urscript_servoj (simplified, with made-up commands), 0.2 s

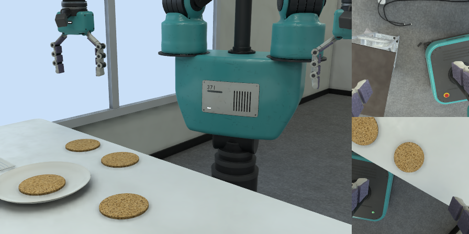R joints 24 19 146 0 91 -24, 389 -335 195, -2 0 -100, 0 -100 0, 116. L joints 23 15 147 0 90 -23, 373 323 199, 0 0 -100, 0 -100 0, 116. Torso joints 97. Camera 1246 304 363, -89 -37 -27, -39 92 0
right: servoj([0.4111, 0.3244, 2.5545, -0.0040, 1.5841, -0.4104])
right: rq_move(0)
left: servoj([0.4020, 0.2651, 2.5652, -0.0001, 1.5701, -0.4021])
left: rq_move(0)
set_torso([0.097])

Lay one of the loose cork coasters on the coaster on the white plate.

right: servoj([0.3743, 0.4759, 2.6476, -0.0400, 1.6595, -0.3753])
left: servoj([0.4012, 0.2661, 2.5650, -0.0002, 1.5706, -0.4016])
